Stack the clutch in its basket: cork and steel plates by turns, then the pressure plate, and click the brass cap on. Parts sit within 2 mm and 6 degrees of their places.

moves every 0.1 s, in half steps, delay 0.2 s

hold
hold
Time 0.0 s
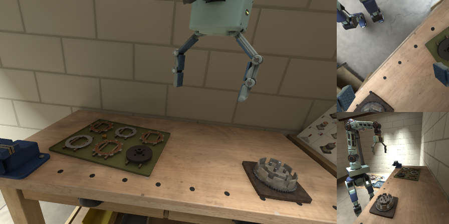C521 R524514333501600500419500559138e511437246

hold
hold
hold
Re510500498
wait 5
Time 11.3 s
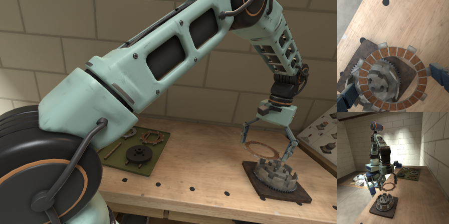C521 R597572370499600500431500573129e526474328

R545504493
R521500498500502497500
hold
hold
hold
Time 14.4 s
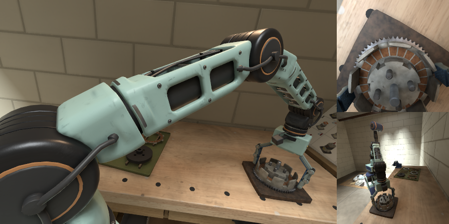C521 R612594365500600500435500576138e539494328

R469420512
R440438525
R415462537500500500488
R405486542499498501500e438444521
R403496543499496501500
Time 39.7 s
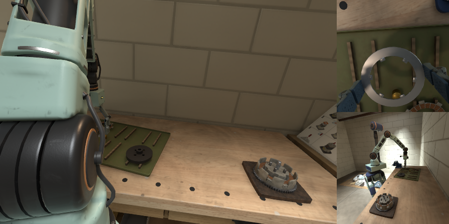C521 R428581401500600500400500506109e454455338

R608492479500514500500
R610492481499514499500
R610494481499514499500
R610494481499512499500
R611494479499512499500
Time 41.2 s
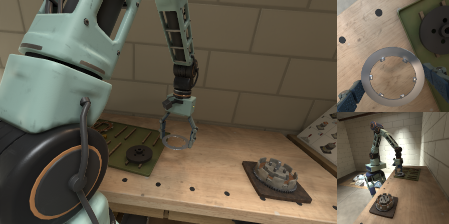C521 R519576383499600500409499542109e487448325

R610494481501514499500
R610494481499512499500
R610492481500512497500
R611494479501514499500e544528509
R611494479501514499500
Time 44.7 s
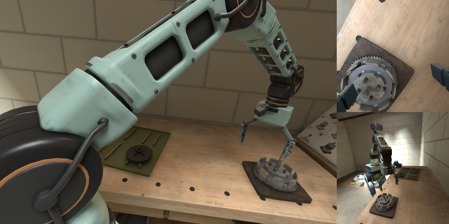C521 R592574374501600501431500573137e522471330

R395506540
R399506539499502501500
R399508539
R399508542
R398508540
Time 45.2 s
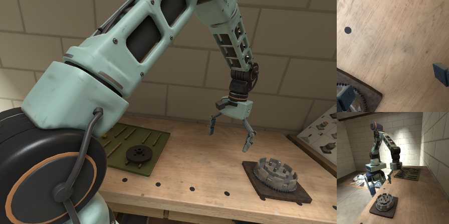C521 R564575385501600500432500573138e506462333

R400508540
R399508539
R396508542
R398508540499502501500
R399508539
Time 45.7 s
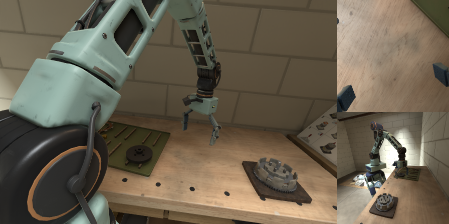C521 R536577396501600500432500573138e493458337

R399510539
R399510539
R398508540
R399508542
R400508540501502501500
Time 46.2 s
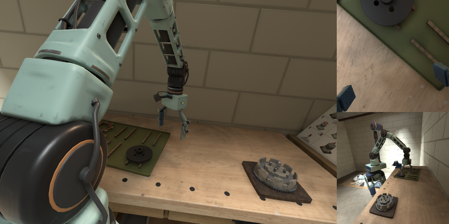C521 R508580407500600499433501574138e481458342

R398510540
R399508539
R398508540
R398508540500500500500
R399510542
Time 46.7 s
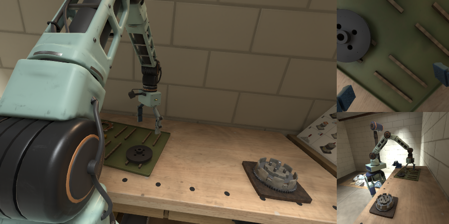C521 R481582419500600500433500575138e469462347

R400508540
R396508542
R398508540501502501500
R398510540
R400510540
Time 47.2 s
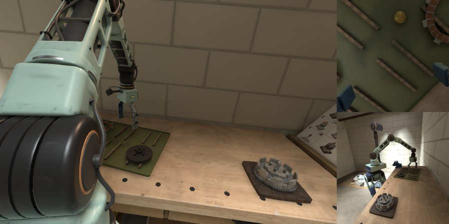C521 R453584430500600499434501575138e456471354

R400512540
R402518539
R414530534
R431540528
R461540518
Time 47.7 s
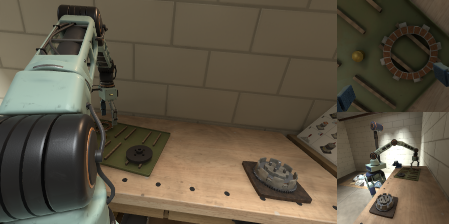C521 R426587441500600500434501575138e443486361

R483534509501502501500
R497520503
hold
hold
R500500500
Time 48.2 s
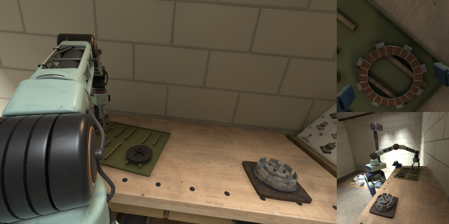C521 R415596445500600500435500576138e438500365

R500502500500498500500
R501512496500496500500
R503522491500496500500
R503518494
hold
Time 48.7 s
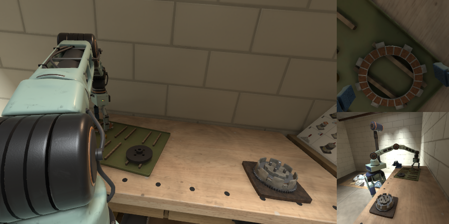C521 R415597445500600500434500575138e438499365

hold
R501500499500500500483
hold
hold
hold
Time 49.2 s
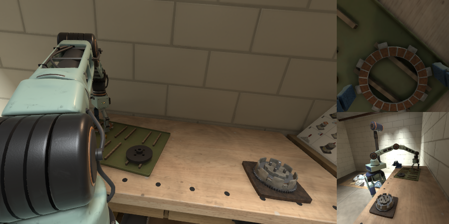C521 R416599444500600500433500574133e438499365

hold
hold
R500478500
R504454498
R522432491
R548430482
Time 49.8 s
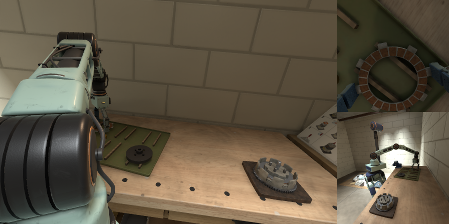C521 R416598444500600500433500574129e438498365

R574444472
R591470463e535430472
R598486461
R598492461
R598494461
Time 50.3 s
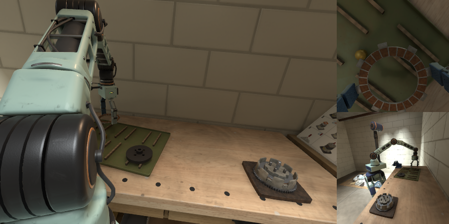C521 R431583438499600501433499574129e446480358

R601494461
R601494461
R598494461
R598494461499502499500
R600494460
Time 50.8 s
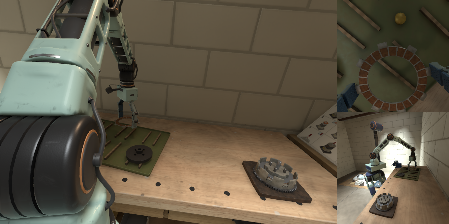C521 R458581427499600501433499574129e458467351

R602492460
R602494460
R600494462
R601494461
R602494460
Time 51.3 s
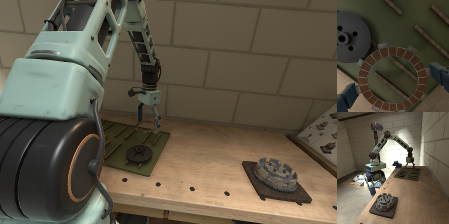C521 R485580416500600500434500575129e470460345

R598494461500502500500
R601494461
R600494462
R598494461
R598494461
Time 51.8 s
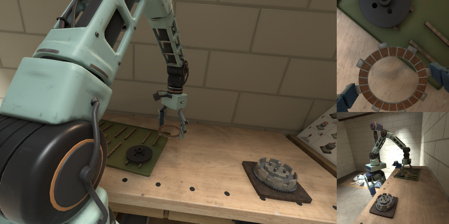C521 R513578405499600500434500575129e483457340

R601494461
R601494461
R601494461500502497500
R601494461
R601494461
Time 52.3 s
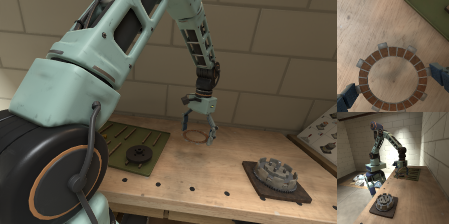C521 R540577394499600500434500575129e495459336

R601496461
R602494460
R601496461
R602496460
R601498461
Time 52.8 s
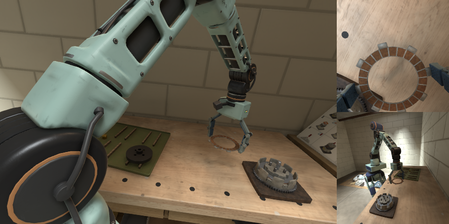C521 R568575383500600500435500576129e508463333

R598498461501502499500
R601502461
R600508462
R595516464
R574534472
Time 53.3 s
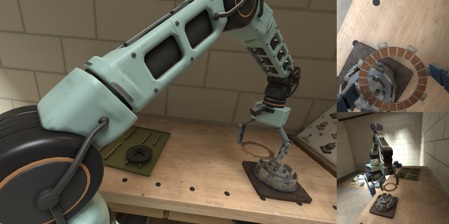C521 R595575372500600500435500576129e524474330

R545548482
R521546492
R507532498
R500514500
R499504501
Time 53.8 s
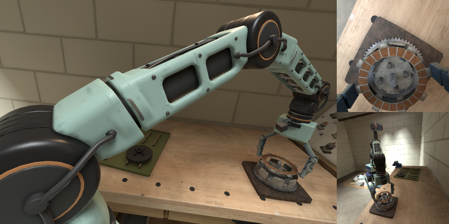C521 R612584365500600500435500576129e536489328

hold
hold
R500504500
R500510500
R500514500
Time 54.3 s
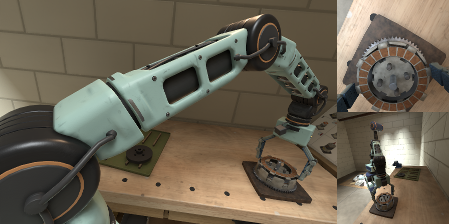C521 R612586365501600500435501576129e536489328

R500516500
R500516500
R500514500
R500512500
R500510500501500501500
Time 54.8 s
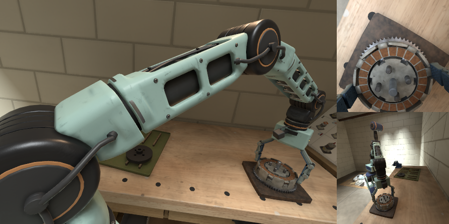C521 R612590365501600500435500576129e537491329

R500506500
R500502500
hold
hold
R500500500500500500510
hold
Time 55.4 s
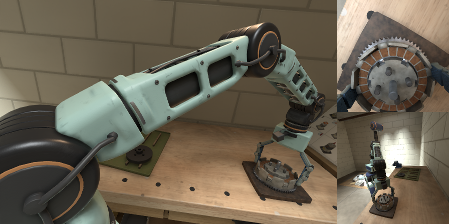C521 R612592365500600500435500576129e537492329

hold
hold
hold
hold
R500474500
R494448500
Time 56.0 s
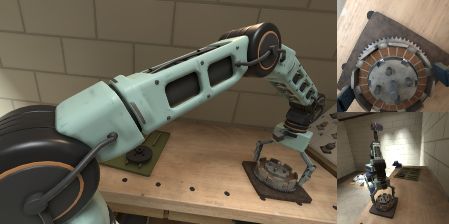C521 R612592365500600500435500576138e537492329

R473430505
R445430508
R420450512
R403476515499500501460
R393494516499492501460e431436509
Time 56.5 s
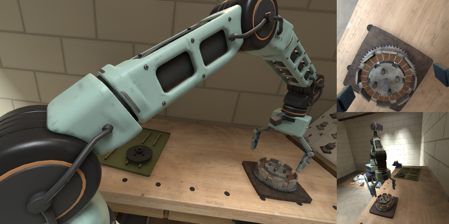C521 R604577367501600501435500576138e531481328

R393500516499484501460e434444506
R393500516499480501460e441450498
R393500516499476501460
R390502517499472501460
R393502516499474501460
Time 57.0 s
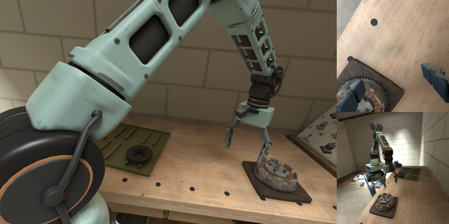C521 R575575372501600501427500568099e513463328

R393502516499474501469
R391502515499474501500
R393502516499474501500
R391502518500472503500
R394502515500474503500
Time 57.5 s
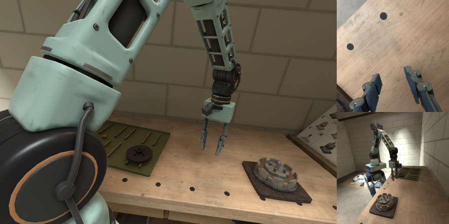C521 R546576376501600500412501547046e499453326

R394502515499474501500
R393502516500474500500
R393504516500474500500
R393502516499474501500
R391502518500474503500
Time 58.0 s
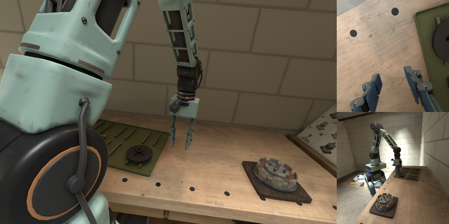C521 R516577381501600500403501524046e487448323

R394504515501474501500
R394508515500474500500
R406516515499476501500
R421526513499478501500
R453532508
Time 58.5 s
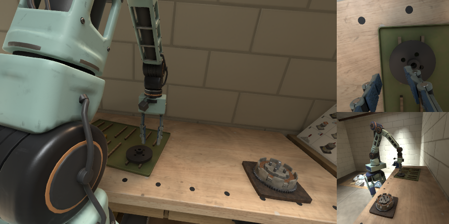C521 R488578386501600500400501500046e478446324

R477530503501496501500
R493518499
hold
R500500500
hold
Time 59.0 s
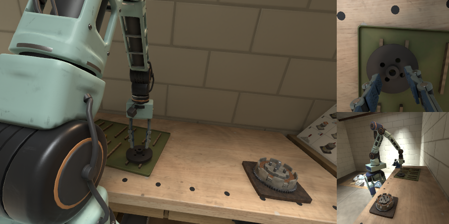C521 R478585387500600500400500492046e475449329

hold
R501508499500498500500
R500518497500496500500
R500520497
R500516497500498500500
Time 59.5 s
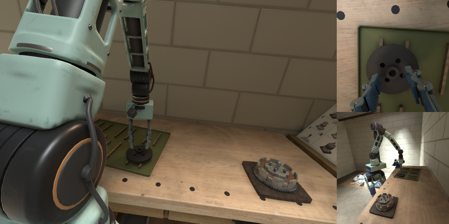C521 R478586387500600500400500491046e475449330

hold
R500502500
hold
R499500501500500500470
hold
R500500500
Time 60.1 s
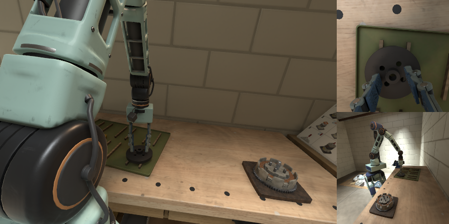C521 R478589387500600500401500490047e476450332

hold
hold
hold
hold
hold
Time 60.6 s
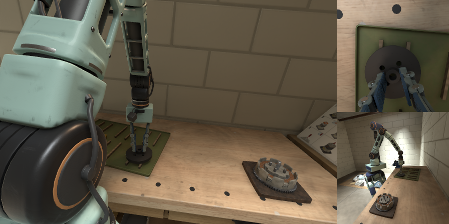C521 R478589387500600500401500489027e476450332

R503478500
R507452498
R525430497
R551424493500502500500
R580442488500504500500
R599464487500506500500
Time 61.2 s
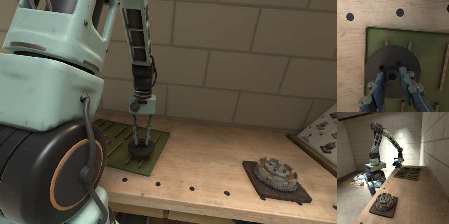C521 R482578386500600500401500490027e476447325

R606482485500506500500
R607488484500504500500
R607490484500504500500
R609488485499504499500
R609488485500504497500
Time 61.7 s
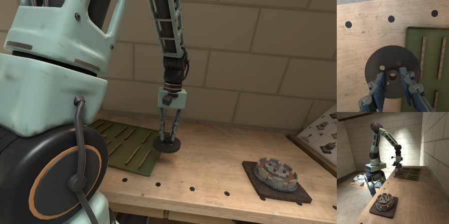C521 R510570382499600500400499494027e483444318

R607488484501506499500
R610488483501506499500
R610488483500504500500
R609488485499504499500
R611488485500504497500
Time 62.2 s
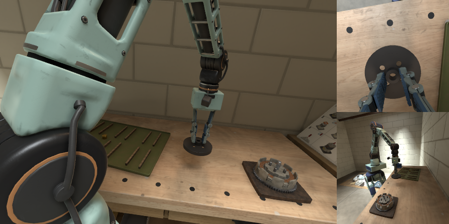C521 R539567377499600500400499499027e494448319

R606490485501504499500
R610488483501506499500
R610490483501506499500
R609492485501504499500
R609494485501504499500
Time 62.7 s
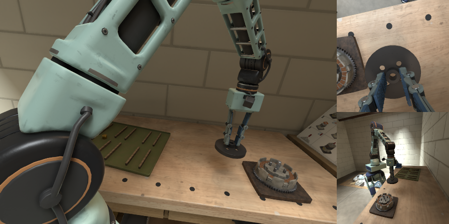C521 R569564372499600500400499503027e508455321

R610496483501504499500
R610500483500504497500
R604504486500504497500
R590512487
R575522488501502499500
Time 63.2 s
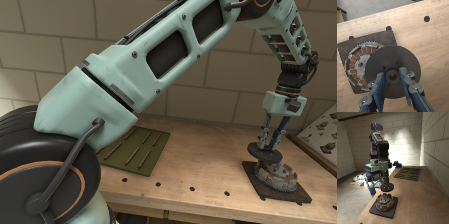C521 R599564367499600500400499507027e525469323

R542526493
R514524500
R501512501
hold
R500498500
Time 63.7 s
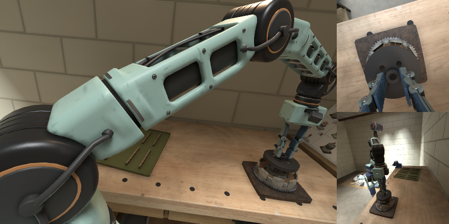C521 R612570365500600500400500508027e536484324

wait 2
R500504500
R500508500
R500514500
R500514500
R500518500
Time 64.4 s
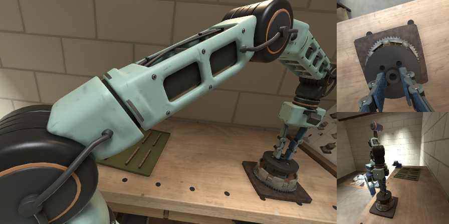C521 R612571365500600500400500508027e536484324

R500518500
R500520500
R500516500
R500516500
R499514499
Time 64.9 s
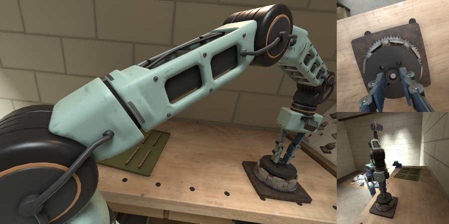C521 R612576366500600500400500508027e537486324

R500510500
R500506500
hold
hold
R500502500500500500514
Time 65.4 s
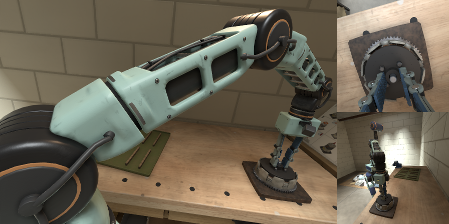C521 R612580366500600500400500508027e537487325

hold
hold
hold
hold
hold
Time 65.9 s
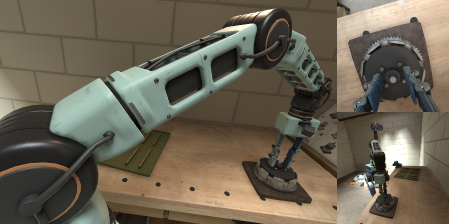C521 R612580366500600500400500508042e537487325

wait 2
R497472500
R492446503
R461438512
R427452521
R403470529
R395488529
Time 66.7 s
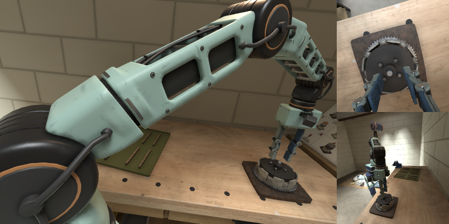C521 R608571366500600500400500508042e534481324

R395500529e434446511
R393502531e437454511
R389504532
R392506529
R392508529
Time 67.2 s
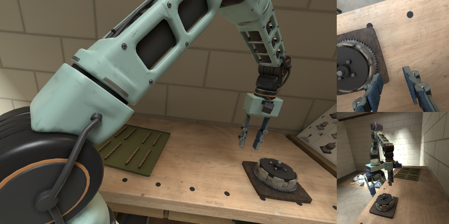C521 R581568375501600501400501508042e516463326

R392508532
R393510531499502501500
R393510531
R393510531
R392510529
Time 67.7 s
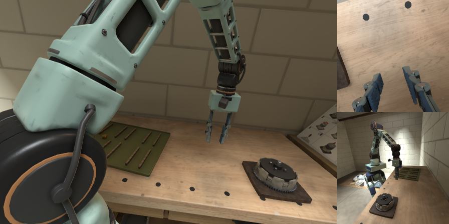C521 R551570384501600500400501508042e501455327

R393510531
R393510531
R393510531
R393510531
R396510531
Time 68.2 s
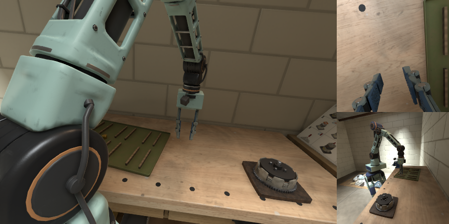C521 R522573392501600500400501509042e489451329

R393512531
R390510531
R390510531
R393510531
R396510531
